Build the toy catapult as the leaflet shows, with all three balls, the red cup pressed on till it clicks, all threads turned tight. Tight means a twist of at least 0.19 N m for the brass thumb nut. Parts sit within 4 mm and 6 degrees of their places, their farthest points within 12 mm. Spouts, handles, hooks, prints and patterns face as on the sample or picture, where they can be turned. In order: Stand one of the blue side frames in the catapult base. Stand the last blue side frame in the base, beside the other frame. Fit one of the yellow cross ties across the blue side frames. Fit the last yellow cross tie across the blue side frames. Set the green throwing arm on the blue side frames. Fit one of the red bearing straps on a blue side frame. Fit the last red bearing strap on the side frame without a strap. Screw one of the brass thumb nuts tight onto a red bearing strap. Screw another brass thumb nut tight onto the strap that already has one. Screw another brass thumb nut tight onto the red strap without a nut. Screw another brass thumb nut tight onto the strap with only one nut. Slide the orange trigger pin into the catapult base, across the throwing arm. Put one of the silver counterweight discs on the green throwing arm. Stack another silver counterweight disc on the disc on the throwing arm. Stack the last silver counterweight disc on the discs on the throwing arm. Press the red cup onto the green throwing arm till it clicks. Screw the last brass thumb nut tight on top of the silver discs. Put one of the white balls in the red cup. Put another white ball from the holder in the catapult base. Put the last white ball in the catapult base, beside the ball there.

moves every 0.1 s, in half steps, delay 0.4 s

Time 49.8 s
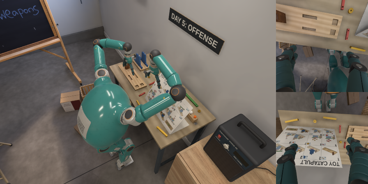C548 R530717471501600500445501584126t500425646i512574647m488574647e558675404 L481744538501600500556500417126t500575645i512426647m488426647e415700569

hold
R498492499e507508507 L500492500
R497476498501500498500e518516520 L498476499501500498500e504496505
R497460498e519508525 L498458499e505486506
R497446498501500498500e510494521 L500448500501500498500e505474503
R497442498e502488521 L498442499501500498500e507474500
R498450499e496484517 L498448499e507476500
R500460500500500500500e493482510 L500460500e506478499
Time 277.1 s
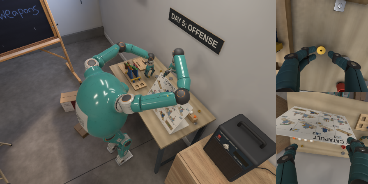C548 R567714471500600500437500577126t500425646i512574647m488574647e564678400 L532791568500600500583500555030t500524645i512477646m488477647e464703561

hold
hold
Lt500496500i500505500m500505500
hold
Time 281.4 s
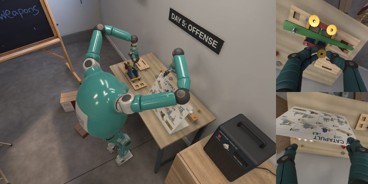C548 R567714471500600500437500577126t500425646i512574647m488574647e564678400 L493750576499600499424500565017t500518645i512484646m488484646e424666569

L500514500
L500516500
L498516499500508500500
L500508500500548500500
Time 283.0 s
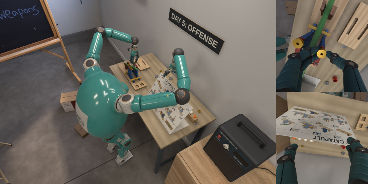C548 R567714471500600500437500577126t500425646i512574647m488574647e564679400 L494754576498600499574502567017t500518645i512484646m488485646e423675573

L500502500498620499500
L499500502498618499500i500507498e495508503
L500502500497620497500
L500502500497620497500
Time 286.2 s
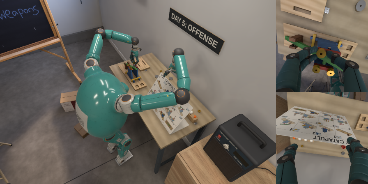C548 R567714471500600500437500577126t500425646i512574647m488574647e564678400 L494754576497600501572503431022t500520645i512481646m488481646e423679575

L500500503502382501500t500501500
L497502500502384501500
L497500503502384501500e497484495
L497500500502384501500
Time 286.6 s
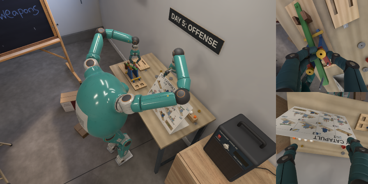C548 R567714471500600500437500577126t500425646i512574647m488574647e564678400 L494754576496600499599504511024t500521645i512480646m488479646e424677574

L497500500502382501500
L497500500500382503500
L497500500500384503500e499480492
L497498500503382503500
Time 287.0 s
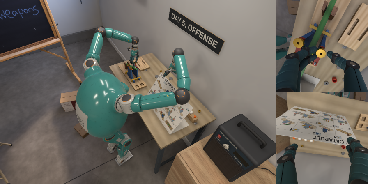C548 R567714471500600500437500577126t500425646i512574647m488574647e564678400 L494754577498600497555504583025t500522645i512480646m488479646e424674573

L498498499503382503500
L498500499502382501500
L498502499502392501500
L498500499502432501500
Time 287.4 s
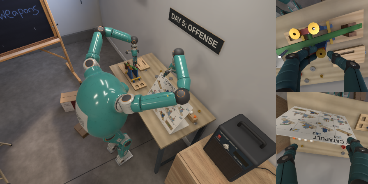C548 R567714471500600500437500577126t500425646i512574647m488574647e564678400 L493754577500600496472504596025t500522645i512479646m488479646e423671572

hold
L500500500500496500500
hold
L500500500
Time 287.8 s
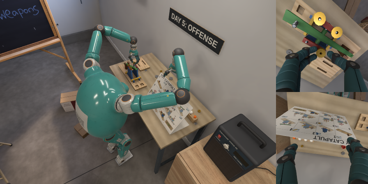C548 R567714471500600500437500577126t500425646i512574647m488574647e564678400 L493754576502600498409503541025t500522645i512479646m488479646e423668570

L500500500500502500500t500497500i500504500m500504500
L500500500500510500500t500496500
L500500500500524500500i500504500m500504500
L499502502498560499500t500500499i500501500m500501500
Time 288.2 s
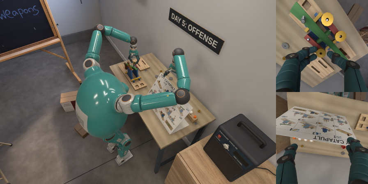C548 R567714471500600500437500577126t500425646i512574647m488574647e564678400 L493754576502600498405502531026t500522645i512479646m488479646e423667570

L500502503498594499500t500497499i500503499m500502499e499514507
L500502503498612499500t500495498i500505498m500504498
L503500503498616499500t500494498i500506497m500504498
L503500503498616499500t500494498i500508497m500504498
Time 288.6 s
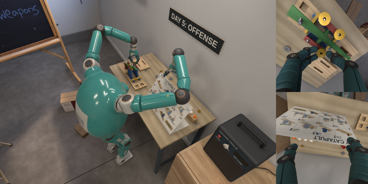C548 R567714471500600500437500577126t500425646i512574647m488574647e564678400 L493754576502600498410502544020t500519645i512481647m488483647e423668570

L503500500498616499500t500496499i500506498m500502500e505512504
L503500500497616497500t500495498i500507498m500503499
L503500500497616497500
L501502498498616499500t500494498i500508498m500504499e506514505
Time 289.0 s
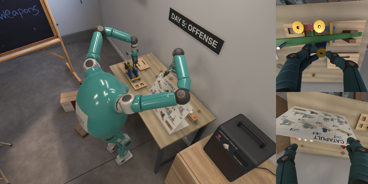C548 R567714471500600500437500577126t500425646i512574647m488574647e564679400 L493754577500600496472503596017t500518644i512481646m488485645e423671572

L501500498498618499500
L501500498498618499500e503508503
L501500498498616499500
L500500497498616499500
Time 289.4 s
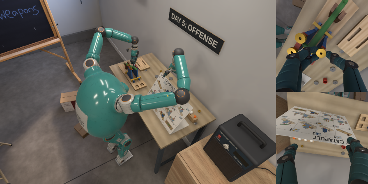C548 R567714471500600500437500577126t500425646i512574647m488574647e564678400 L494754576497600496555505584017t500517644i512481646m488485645e424675573

L500502497497618497500e496510505
L498500499497616497500
L498500499498616499500
L498500499498616499500t500492498m500504499e490504502
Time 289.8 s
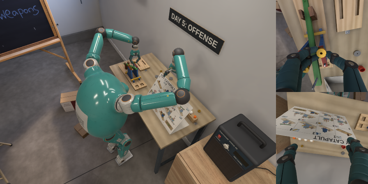C548 R567714471500600500437500577126t500425646i512574647m488574647e564678400 L494754576496600499599505512017t500518644i512482646m488485646e424677574

L498500499497616497500i500509497
L497500500497616497500t500491497
L496500499498616499500t500491497i500510497m500505498
L496500499498618499500e490504502
